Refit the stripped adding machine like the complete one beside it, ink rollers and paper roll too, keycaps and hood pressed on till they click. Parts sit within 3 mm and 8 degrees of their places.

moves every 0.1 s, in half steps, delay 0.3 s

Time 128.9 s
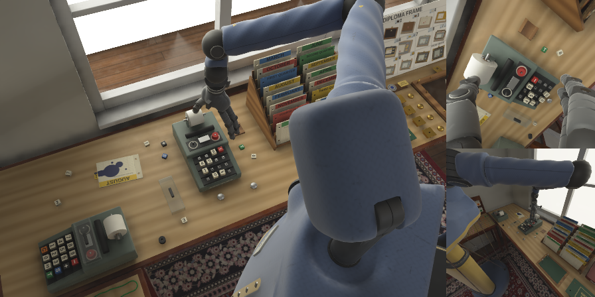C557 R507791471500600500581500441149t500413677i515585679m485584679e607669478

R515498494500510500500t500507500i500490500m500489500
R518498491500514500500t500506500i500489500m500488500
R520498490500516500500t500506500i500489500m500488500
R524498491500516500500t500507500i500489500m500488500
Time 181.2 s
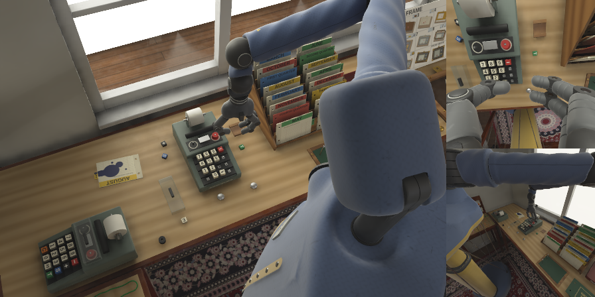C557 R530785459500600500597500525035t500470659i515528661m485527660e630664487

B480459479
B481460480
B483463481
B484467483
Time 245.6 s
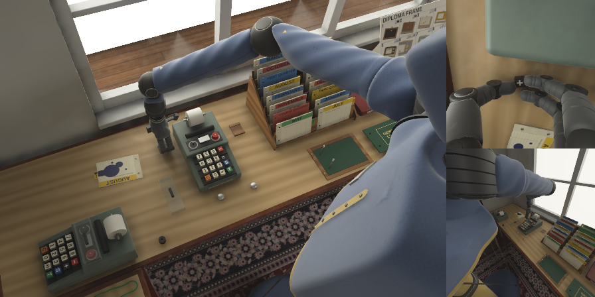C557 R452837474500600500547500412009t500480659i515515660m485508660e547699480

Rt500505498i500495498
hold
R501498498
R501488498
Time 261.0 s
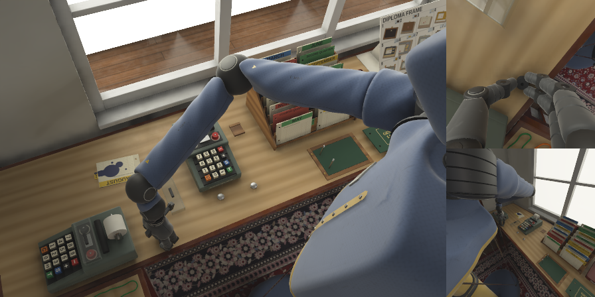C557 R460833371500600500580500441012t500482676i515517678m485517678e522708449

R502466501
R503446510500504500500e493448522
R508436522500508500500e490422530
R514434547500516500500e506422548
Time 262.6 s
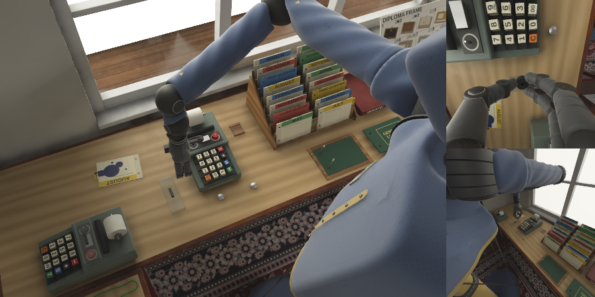C557 R479802438500600499517500401012t500482676i515517678m485517678e558677494

R524502584503528500500e552492525
R516508555502520501500e532494514
R510512533500512500500e521500509
R505516514
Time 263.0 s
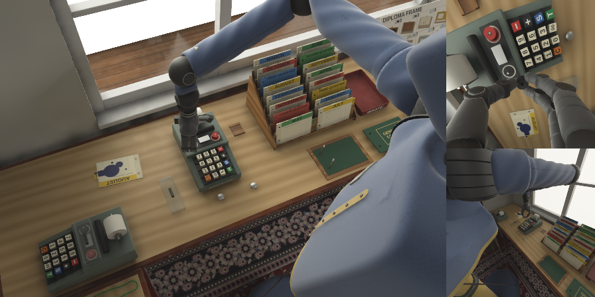C557 R485801457500600500495500400012t500482676i515517678m485517678e573676502

R500512503503502500500
R501506498
hold
hold
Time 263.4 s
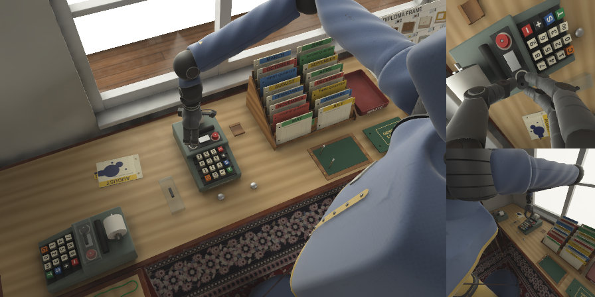C557 R486804463500600500489500401012t500482676i515517678m485517678e576677503

hold
R500502497
hold
hold
hold
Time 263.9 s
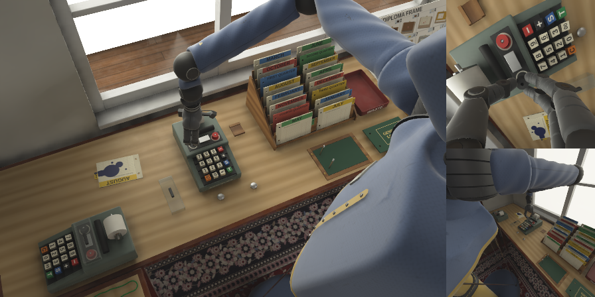C557 R486804463500600500489500401012t500482676i515517678m485517678e576677503

R501502496499500502500
R499506494
R498510496497500500500
R496514495i500496499m500494498
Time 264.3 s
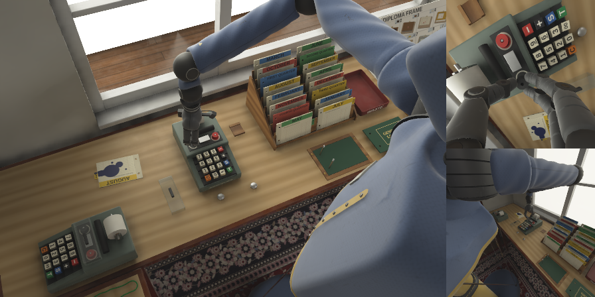C557 R486805462500600500489500401012t500482676i515517678m485517678e576677503

R498516496
R498516496
R500514497
R500514497
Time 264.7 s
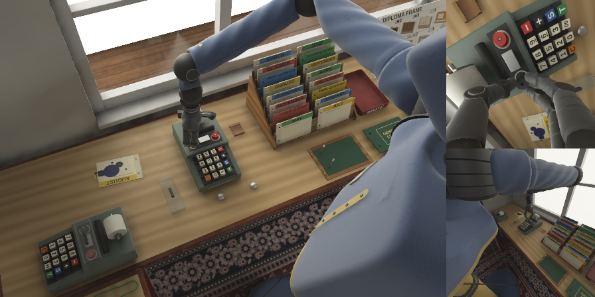C557 R485807462500600499489499401012t500482676i515517678m485517678e576679502

R500512497
R500510497
R500506497
R500504497
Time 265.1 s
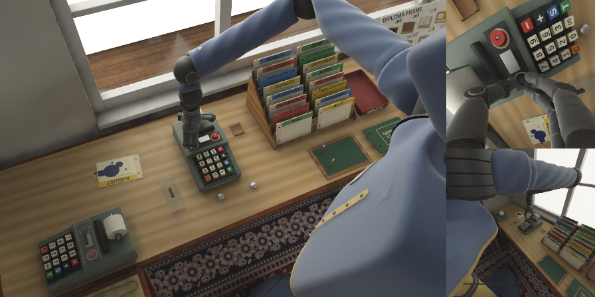C557 R485810462500600499489499401012t500482676i515517678m485517678e575681502

hold
hold
hold
hold
hold
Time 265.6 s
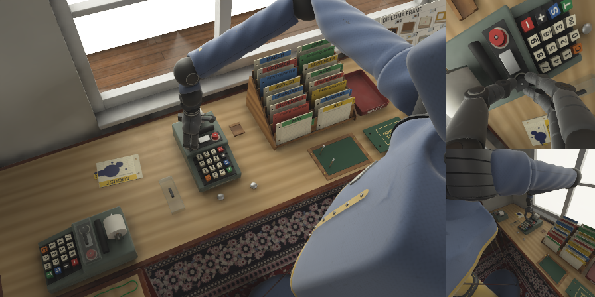C557 R485811462500600499489499401012t500482676i515517678m485517678e575681502

Rt500503499i500498499m500497499
Rt500501500i500499500m500499500
Rt500498500i500502500m500502500
Rt500497500i500503500m500503500
Rt500496500i500504500m500504500
Rt500495500i500506500m500506500
Rt500496500
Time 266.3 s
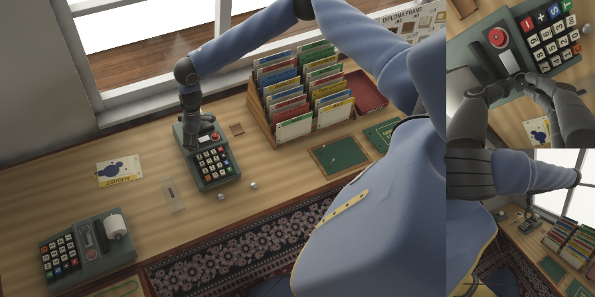C557 R485811462500600499489499401017t500479677i515519678m485519678e575681502

Ri500503500
hold
Rt500499500
R500492497
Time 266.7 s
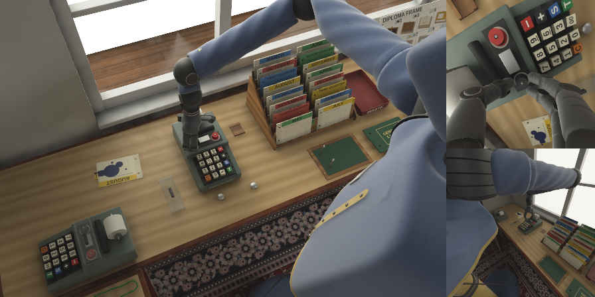C557 R485811462500600499489499401027t500475677i515524678m485524678e575681502

R500480497
R505466494500498500500
R513458487500496500500
R522462474500490500500
R539478457500482500500e514482508
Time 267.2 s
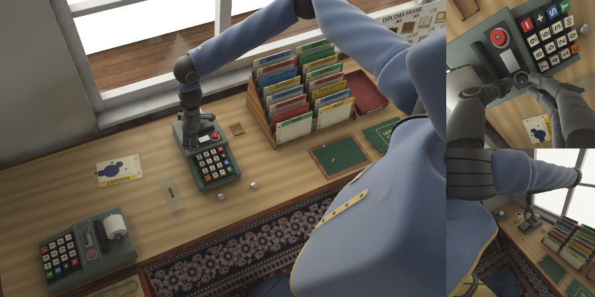C557 R485807462500600499489499401028t500474677i515524678m485524678e576679502

R557498436501472498500e517492508
R574514418501464498500e514502505
R583526410501460498500e512510504
R587534408500460500500
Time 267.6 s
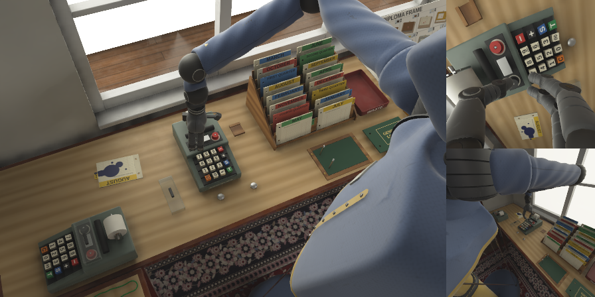C557 R493802453499600499502499400028t500474677i515524678m485524678e579676504

R576534418500464500500
R563532432498470499500
R541526451498480499500
R524520468500488500500
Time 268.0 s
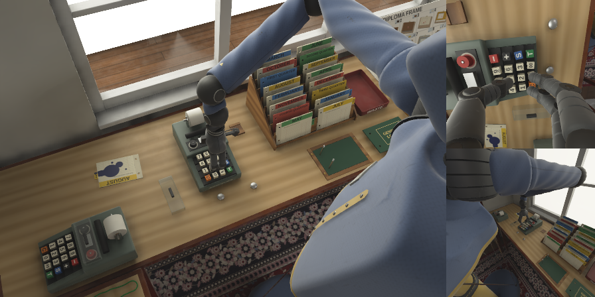C557 R510808435499600500530500405028t500474677i515525678m485524678e581681504

R511512486501494498500
R505504494
hold
hold
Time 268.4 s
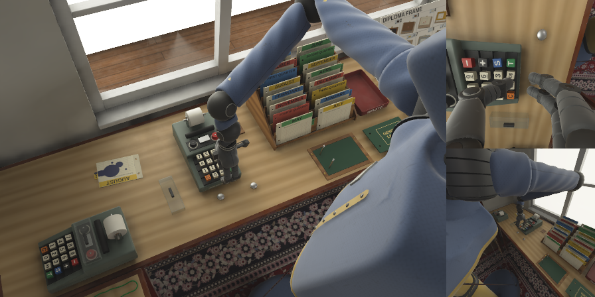C557 R516812428500600500540500408028t500474677i515525678m485524678e580685503

hold
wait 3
R508498516t500501500i500499500m500499500e523484513
R517498536e542478520
R523508546
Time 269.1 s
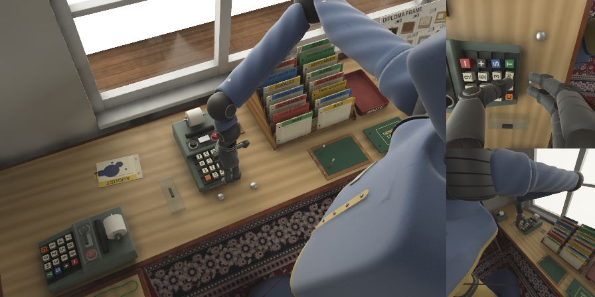C557 R517812428500600500540500409028t500474677i515525678m485524678e580684503

R521522542i500499500
R512522524
R502514507
R500508497
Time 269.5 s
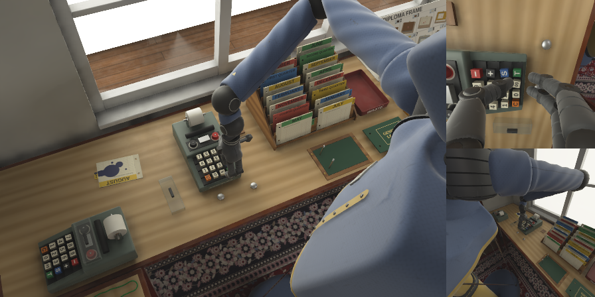C557 R521815438500600500540500409026t500475677i515523678m485523678e588683506

R499508494
R498504496500506500500
R498504496500514500500
R498504496500518500500
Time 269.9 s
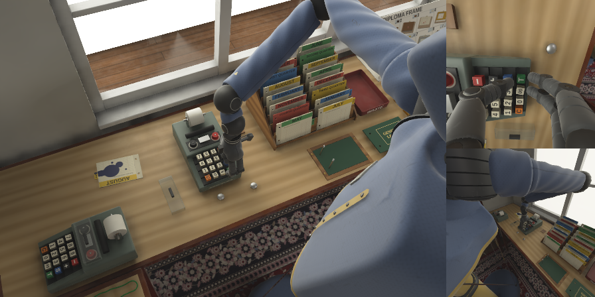C557 R521816438500600500540500408025t500475676i515523678m485523678e589684506

R498504496500518500500
hold
R501502496
R501494496
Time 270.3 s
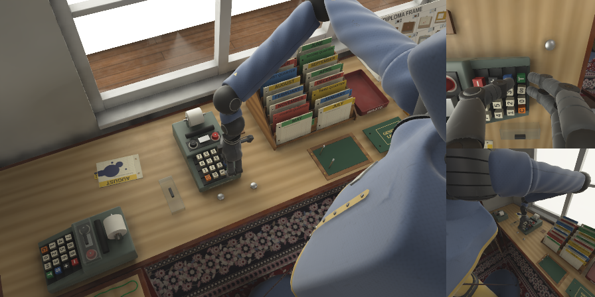C557 R520816438500600500530500405025t500476676i515523678m485523678e589685506

R498486496
R491480493500494500500
R480480487500486500500
R474490485500482500500
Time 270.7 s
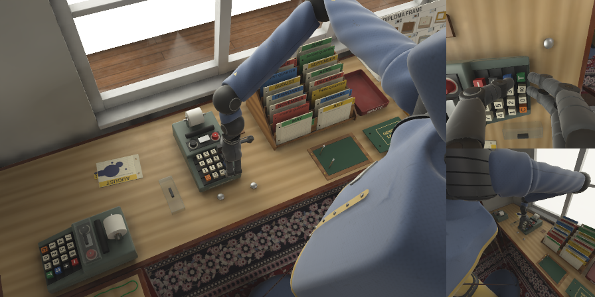C557 R520815438500600500529500404025t500475677i515523678m485523678e589684506

R474500488500484500500e475490493
R485504491500490500500
hold
hold
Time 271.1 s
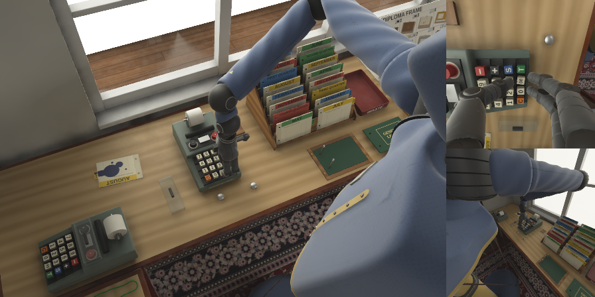C557 R515812436500600500539500408025t500475677i515523678m485523678e583683505

hold
hold
hold
hold
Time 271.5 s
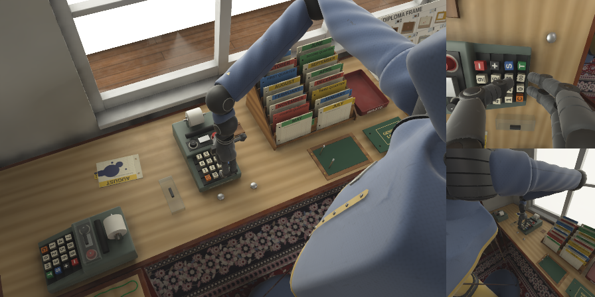C557 R515813435500600500540500409025t500475677i515523678m485523678e583682504

R513498503
R525498510
R531508512
R531520509
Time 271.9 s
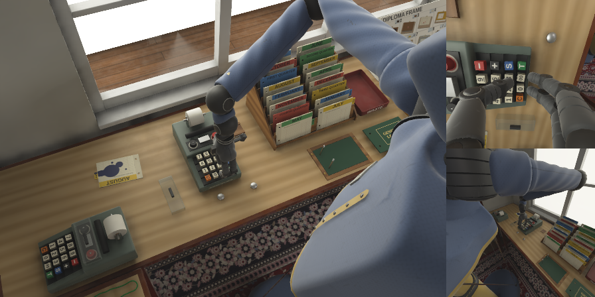C557 R515812436500600500540500408025t500475677i515523678m485523678e584682505

R519520505
R504512501
R500510497
R501508496
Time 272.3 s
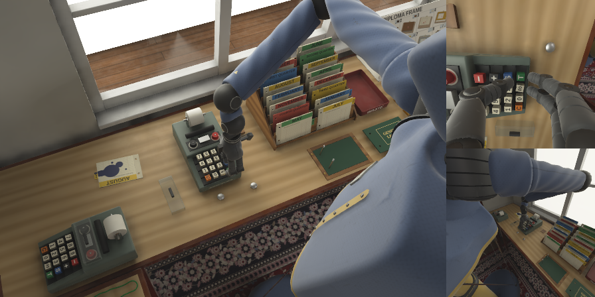C557 R521815438500600500540500408025t500475677i515523678m485523678e589684506

R501504496500506500500
R498504496500514500500
R498504496500516500500
R496504495500516500500
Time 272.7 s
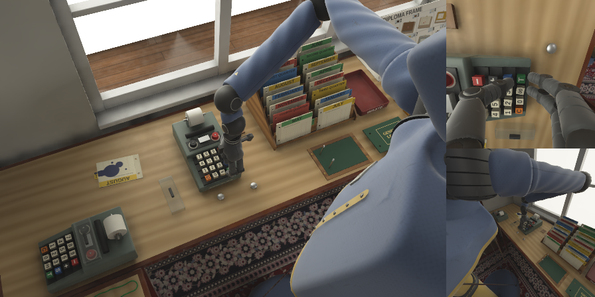C557 R521816438500600500538500407026t500475677i515523678m485523678e589684506

hold
R500502497498504499500
R500494497
R500486497500500500500
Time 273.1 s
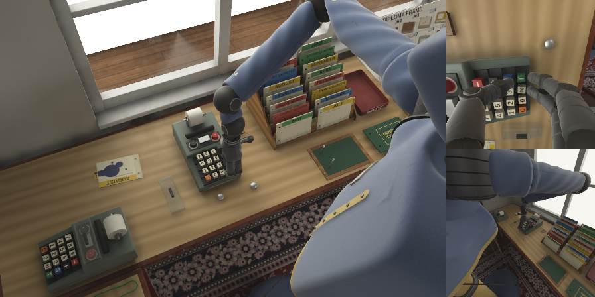C557 R520816438500600500529500404025t500475676i515523678m485523678e589685506

R491480493500494500500e492480501
R480480487500486500500e480480497
R472490484500482500500e472486494
R474500485500484500500
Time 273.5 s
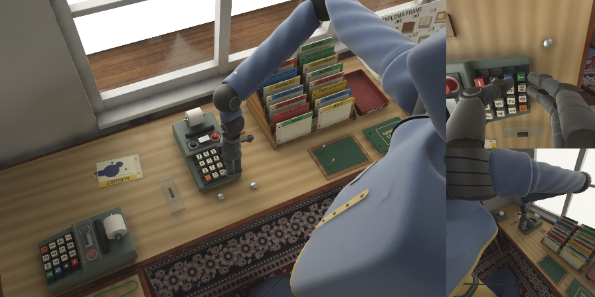C557 R519813437500600500532500405026t500475677i515523678m485523678e588684506

R485504491500490500500
hold
hold
hold
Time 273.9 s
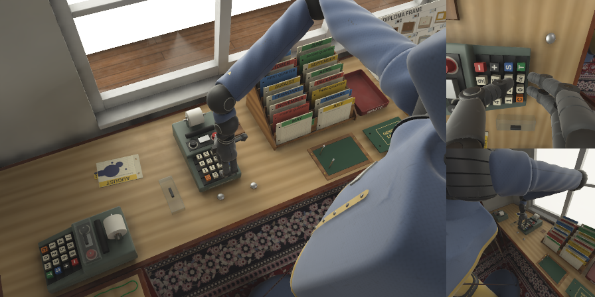C557 R514812435500600500541500409026t500475677i515523678m485523678e583682504

hold
hold
hold
R501494518
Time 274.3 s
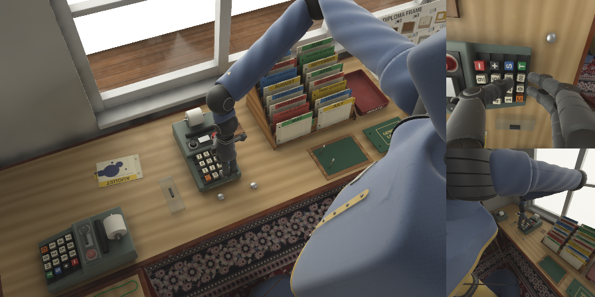C557 R515812435500600500541500409026t500475677i515523678m485523678e583682504

R502488540
R502490550
R503498548
R503502548
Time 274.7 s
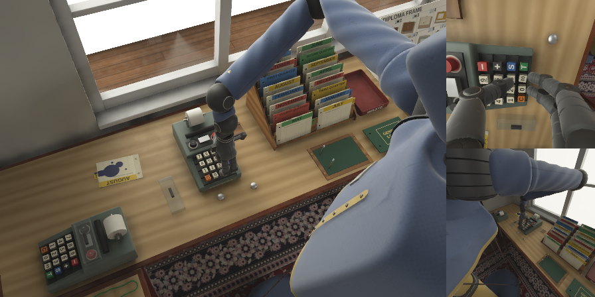C557 R515811439500600500541500409026t500475677i515523678m485523678e586681506

R501506544
R501516528
R502524507e501504498
R501528496
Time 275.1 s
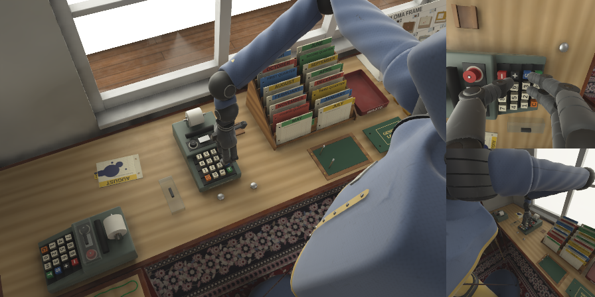C557 R515812451500600499541499409026t500475677i515523678m485523678e592679508

R501534496
R502536494
R503530492497500498500t500497503
R505506491t500496504
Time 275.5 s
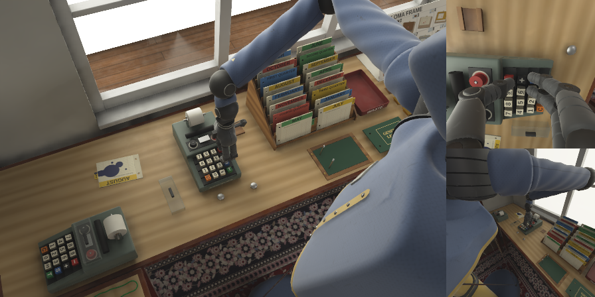C557 R515814452499600502540502409022t500478674i515523678m485523678e592680508

R502484491t500495505
R489480489
R477482484t500499501
R470496480t500501499
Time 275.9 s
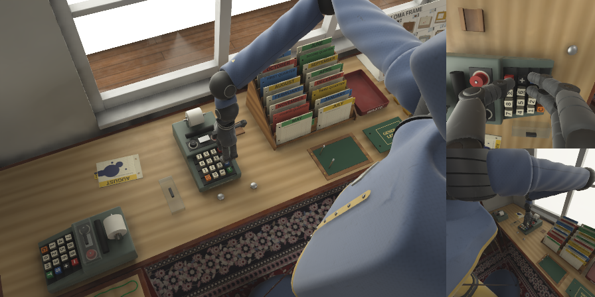C557 R515813452499600501540502409026t500475677i515523678m485523678e592680508

R471506482t500502498
R481518488e481506492
R494524495e492506497
R501530498e500512497
